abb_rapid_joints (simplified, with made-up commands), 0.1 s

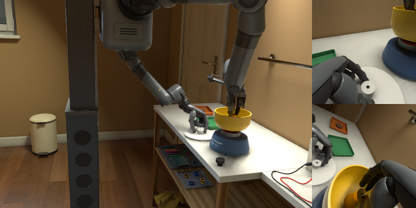R joints 83 53 -127 106 -7 -18 105, 495 -62 921, 1 0 -100, 70 72 0, 32, tips 16 21 123, 26 72 125, 6 68 124, -14 43 57. L joints 5 48 -62 92 -10 -14 100, 428 113 785, -6 -54 -84, -100 0 8, 20, tips 17 -20 124, 26 -70 125, 6 -44 75, -13 -40 66. Torso joints 802. Base. Camera -82 -1092 1248, 23 94 -25, 97 -22 3
T_ROB_R: MoveAbsJ [82.6,53.0,-127.0,105.9,-6.9,-17.6,105.4], v10, fine, tool0;
T_ROB_R: g_MoveTo 32.5;
T_ROB_R: Set_thumb [16.3,21.0,122.7];
T_ROB_R: Set_index [25.8,71.6,124.7];
T_ROB_R: Set_middle [5.6,68.5,124.0];
T_ROB_R: Set_ring [-13.5,42.7,57.2];
T_ROB_L: MoveAbsJ [5.1,47.6,-61.9,92.5,-9.9,-14.3,100.5], v10, fine, tool0;
T_ROB_L: g_MoveTo 20.4;
T_ROB_L: Set_thumb [17.2,-20.0,123.8];
T_ROB_L: Set_index [25.6,-70.0,125.0];
T_ROB_L: Set_middle [5.6,-43.9,75.0];
T_ROB_L: Set_ring [-13.1,-40.3,66.4];
Set_torso [801.6];
Set_base [0.0,0.0,0.0];

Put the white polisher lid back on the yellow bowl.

T_ROB_R: MoveAbsJ [79.7,53.4,-122.5,96.7,-15.0,4.8,93.4], v400, fine, tool0;
T_ROB_R: g_MoveTo 55.8;
T_ROB_R: Set_thumb [17.0,10.7,123.5];
T_ROB_R: Set_index [26.6,82.3,124.5];
T_ROB_R: Set_middle [5.6,84.2,123.8];
T_ROB_R: Set_ring [-13.5,40.6,64.2];
T_ROB_L: MoveAbsJ [5.2,47.6,-61.9,92.5,-9.8,-14.3,100.5], v10, fine, tool0;
T_ROB_L: g_MoveTo 13.9;
T_ROB_L: Set_thumb [17.2,-25.0,123.8];
T_ROB_L: Set_index [25.6,-65.0,125.0];
T_ROB_L: Set_middle [5.6,-43.9,75.5];
T_ROB_L: Set_ring [-13.1,-40.3,66.7];
